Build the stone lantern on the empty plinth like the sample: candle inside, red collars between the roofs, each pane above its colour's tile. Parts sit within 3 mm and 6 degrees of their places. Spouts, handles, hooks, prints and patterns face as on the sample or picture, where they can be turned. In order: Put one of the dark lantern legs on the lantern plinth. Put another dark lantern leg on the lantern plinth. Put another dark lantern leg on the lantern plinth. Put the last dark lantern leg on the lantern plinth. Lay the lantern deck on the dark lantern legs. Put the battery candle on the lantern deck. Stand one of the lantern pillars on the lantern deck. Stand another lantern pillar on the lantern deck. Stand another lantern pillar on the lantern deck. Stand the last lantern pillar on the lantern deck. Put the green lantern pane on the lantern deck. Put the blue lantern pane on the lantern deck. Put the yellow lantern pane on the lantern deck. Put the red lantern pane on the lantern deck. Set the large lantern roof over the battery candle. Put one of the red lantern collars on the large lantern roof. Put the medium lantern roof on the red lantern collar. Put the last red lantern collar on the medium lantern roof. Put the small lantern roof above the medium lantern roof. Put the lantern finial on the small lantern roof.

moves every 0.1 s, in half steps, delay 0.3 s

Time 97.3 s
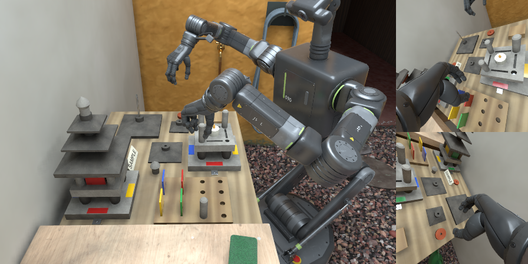C535 R480627530500600500424500435052t515513624i524579625m506580625r490540566l478539559e532604612 L499627428499600501572502430033t515477624i524429625m507429625r490460564l478461559e578612377

L511560404
L513566410500500498500e532524486
L512570424
L510570440
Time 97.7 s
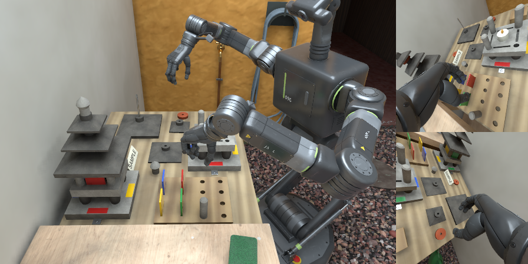C535 R480627530500600500424500435052t515513624i524579625m506580625r490540566l478539559e532604612 L500636407499600501572501430033t515477624i524429625m507429625r490460565l478461559e586617373

L506562466498500500500
L504548488
L502532500
L502516500
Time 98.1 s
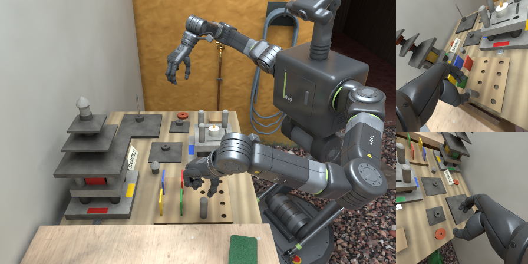C535 R480627530500600500424500435052t515513624i524579625m506580625r490540566l478539559e532604612 L502650391500600501572500430033t515477624i524429625m507429625r490460566l478461559e591623371

hold
hold
hold
L504500502t500495500i500505500m500505500
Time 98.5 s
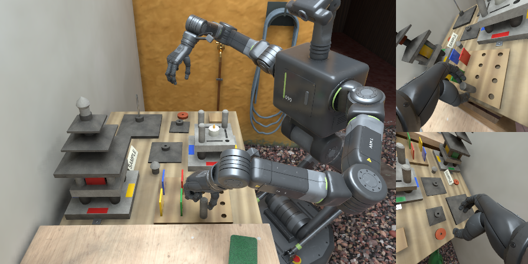C535 R480627530500600500424500435052t515513624i524579625m506580625r490540566l478539559e532604612 L503658390500600500572500430033t515477624i524429625m507429625r490460566l478461559e593626371

Lt500489500i500511500m500511500
L504502502t500497500i499501500m500501500
Lt501491498i499504499m499504499r500500498l501500499
Lt500502500i500504500m499500500r500500501l501500501
Lt500496499i500505499m500505499r499500500l501500500
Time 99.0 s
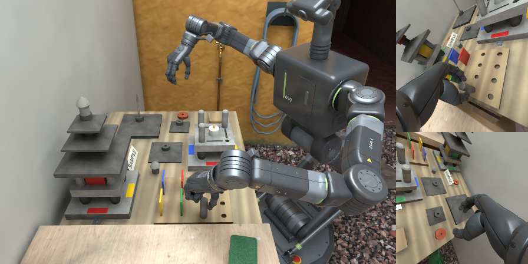C535 R480627530500600500424500435052t515513624i524579625m506580625r490540566l478539559e532604612 L503658390500600500572500430025t515473624i524434625m507433625r490460566l478461559e593627371

Lt501490497i499506498m500506498r500499498l500500498
L502496500t501485496i499505498m500507498r500500497
L502492500t501489497i499503499m500504499r500500497l501500497
L502486500i499504499r500500497l501499498
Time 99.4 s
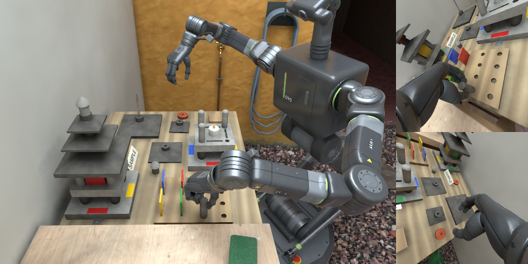C535 R480627530500600500424500435052t515513624i524579625m506580625r490540566l478539559e532604612 L503659390500600500572500430019t515471624i524438625m506436625r490460566l479461559e593627371

L502474502t501490497i499505499m500505498l501499498
L504462508r500500497l500500498
L510448524m500506498r500500497l500500498
L518438544t501489497l500500498e504474494
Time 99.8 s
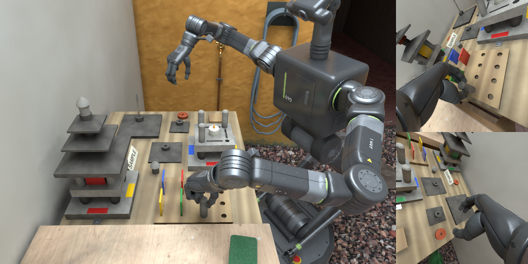C535 R480627530500600500424500435052t515513624i524579625m506580625r490540566l478539559e532604612 L503658390500600500572500430016t515468624i524437625m506437625r490460562l479460556e593626371

L526428564r500499497l500499498e504470494
L530426576i499506498l500499498e500470496
L530428586t501488496e494472500
L529434590m500507497r499499499l500499499
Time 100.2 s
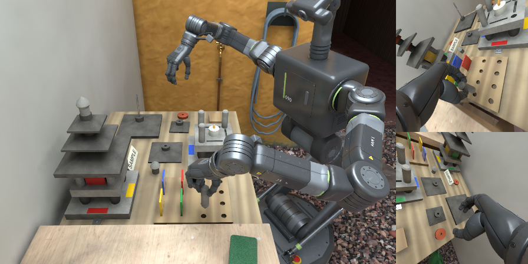C535 R480627530500600500424500435052t515513624i524579625m506580625r490540566l478539559e532604612 L504648395500600500572500430016t515468624i524437625m506437625r490460559l479460553e593623370

L531442592t502487496i499506498l500499499
L535450596i499507498r499498499
L535458600t502486496m499507497
L535468604
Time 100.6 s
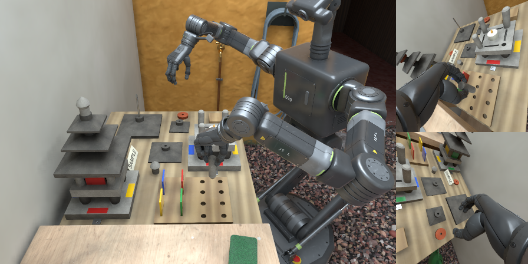C535 R480627530500600500424500435052t515513624i524579625m506580625r490540566l478539559e532603612 L510634411500600500572500430016t515468624i524438625m506437625r490459557l478459552e592617370

L535482606
L537496606e468484518
L535516598e470492518
L531530588
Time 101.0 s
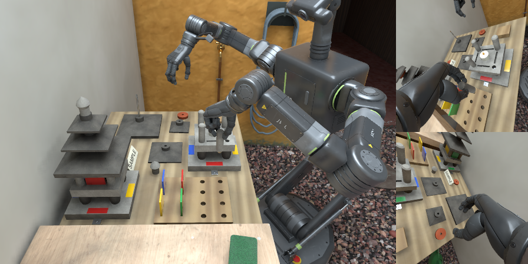C535 R480627530500600500424500435052t515513624i524579625m506580625r490540566l478539559e532603612 L516626431500600499572500430015t516468624i524438625m506437625r490457556l478458551e587613372

L522536562
L514534536
L506524514
L504516502
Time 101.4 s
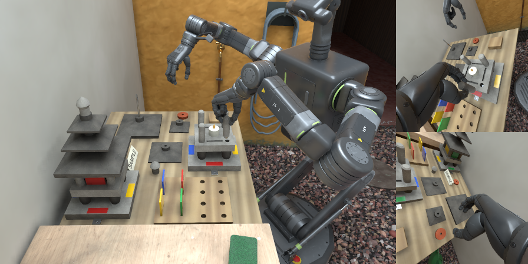C535 R480627530500600500424500435052t515513624i524579625m506580625r490540566l478539559e532604612 L523629452500600499572500430015t516468624i524438625m506437625r490457556l478458551e581611376

hold
hold
hold
L504500500502500502500
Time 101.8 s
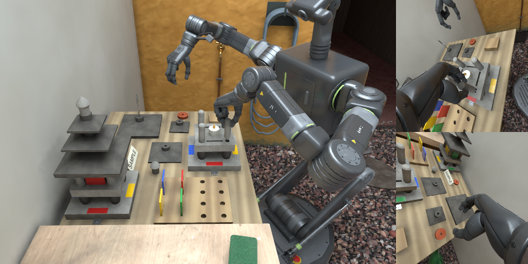C535 R480627530500600500424500435052t515513624i524579625m506580625r490540566l478539559e532603612 L524634457500600500572500430015t516468624i524438625m506437625r490457556l478458551e579614377

L506506500502500504500
L506512500
L504516498
L504516498
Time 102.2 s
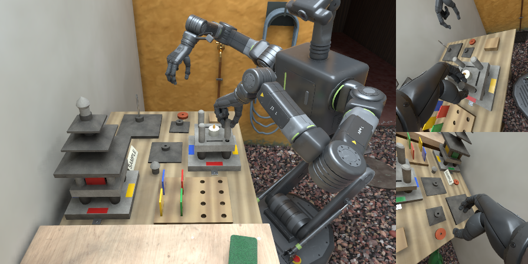C535 R480627530500600500424500435052t515513624i524579625m506580625r490540566l478539559e532603612 L525635457499600501572501430015t516468624i524438625m506437625r490457556l478458551e580614377

L502512498
L502506500
hold
hold
